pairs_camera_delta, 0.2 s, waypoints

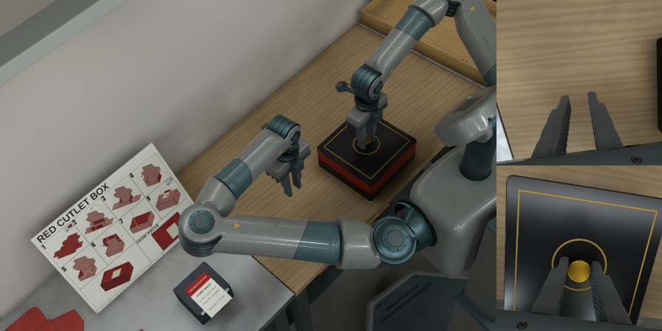R 356 -75 1777, 15 58 80, 72 -63 31, 31. L 127 64 1692, 15 58 80, 71 -62 32, 26. Base. Camera 2419, -15 -58 -80

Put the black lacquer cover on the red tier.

R: position x=-1 y=-1 z=-1 grip=-9 | L: position x=+0 y=+0 z=+0 rotation rx=+0.0 ry=+0.0 rz=+0.0 | base forward=+0 left=+0 turn_left=+0.0
